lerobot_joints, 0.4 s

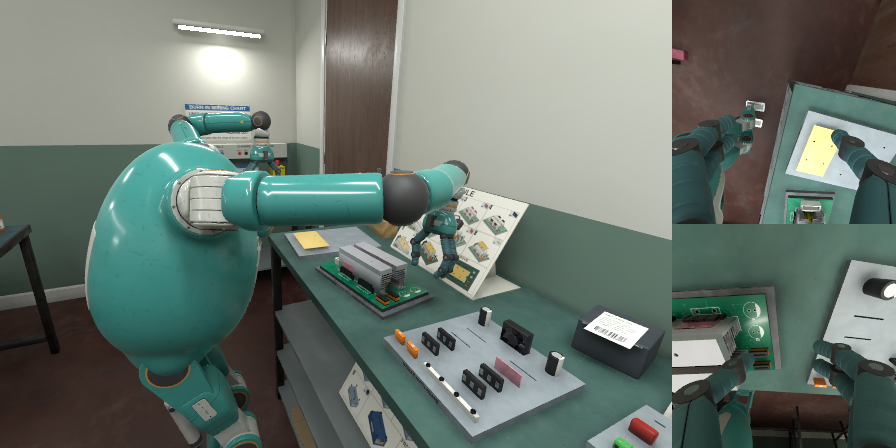R joints 95 58 -73 73 -79 101 -62, 526 -264 123, -22 -3 -98, 16 -99 -1, 64, tips 0 -41 146, 12 40 146, -12 40 146. L joints 109 123 -81 132 -66 94 42, 267 403 220, -1 0 -100, 99 15 -1, 105, tips 0 62 145, 12 -61 147, -12 -61 147. Torso joints 465. Base. Camera -19 -864 482, 41 86 -31, 91 -42 2
{"right_j1.pos": 94.5, "right_j2.pos": 57.9, "right_j3.pos": -73.1, "right_j4.pos": 73.4, "right_j5.pos": -79.3, "right_j6.pos": 100.9, "right_j7.pos": -62.5, "right_grip.pos": 51, "right_thumb_x.pos": 0.0, "right_thumb_y.pos": -41.5, "right_thumb_z.pos": 145.7, "right_index_x.pos": 11.5, "right_index_y.pos": 39.5, "right_index_z.pos": 146.4, "right_middle_x.pos": -11.5, "right_middle_y.pos": 39.8, "right_middle_z.pos": 146.5, "left_j1.pos": 109.0, "left_j2.pos": 122.9, "left_j3.pos": -80.7, "left_j4.pos": 132.4, "left_j5.pos": -65.9, "left_j6.pos": 94.3, "left_j7.pos": 42.2, "left_grip.pos": 83, "left_thumb_x.pos": 0.0, "left_thumb_y.pos": 61.7, "left_thumb_z.pos": 145.4, "left_index_x.pos": 11.5, "left_index_y.pos": -60.6, "left_index_z.pos": 146.6, "left_middle_x.pos": -11.5, "left_middle_y.pos": -60.6, "left_middle_z.pos": 146.7, "t1.pos": 464.8, "forward.pos": 0.0, "left.pos": 0.0, "turn_left.pos": 0.0}

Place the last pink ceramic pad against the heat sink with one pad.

{"right_j1.pos": 88.2, "right_j2.pos": 70.1, "right_j3.pos": -72.3, "right_j4.pos": 73.7, "right_j5.pos": -80.9, "right_j6.pos": 97.2, "right_j7.pos": -67.2, "right_grip.pos": 51, "right_thumb_x.pos": 0.0, "right_thumb_y.pos": -41.2, "right_thumb_z.pos": 144.9, "right_index_x.pos": 11.5, "right_index_y.pos": 39.8, "right_index_z.pos": 146.5, "right_middle_x.pos": -11.5, "right_middle_y.pos": 39.6, "right_middle_z.pos": 146.0, "left_j1.pos": 109.0, "left_j2.pos": 122.9, "left_j3.pos": -80.7, "left_j4.pos": 132.4, "left_j5.pos": -66.0, "left_j6.pos": 94.3, "left_j7.pos": 42.3, "left_grip.pos": 84, "left_thumb_x.pos": 0.0, "left_thumb_y.pos": 61.2, "left_thumb_z.pos": 145.0, "left_index_x.pos": 11.5, "left_index_y.pos": -61.0, "left_index_z.pos": 146.5, "left_middle_x.pos": -11.5, "left_middle_y.pos": -61.0, "left_middle_z.pos": 146.7, "t1.pos": 464.9, "forward.pos": 0.0, "left.pos": 0.0, "turn_left.pos": 0.0}
